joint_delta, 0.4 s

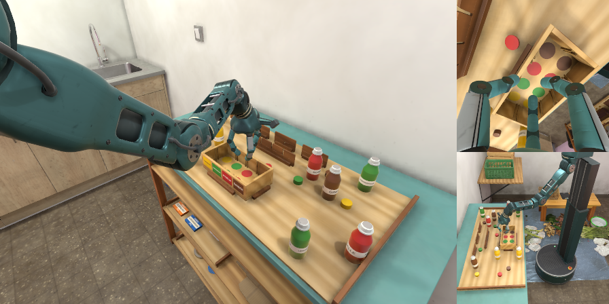R joints -9 40 58 -17 -62 -153, 652 57 106, 0 0 -100, -97 26 0, 39, tips 0 -35 153, 21 12 153, -21 12 153. Torso joints 837. Base. Camera 53 -256 577, 69 44 -57, 51 -86 -4

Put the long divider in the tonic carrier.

R501498504501498498469t500519494i479489490m521489490
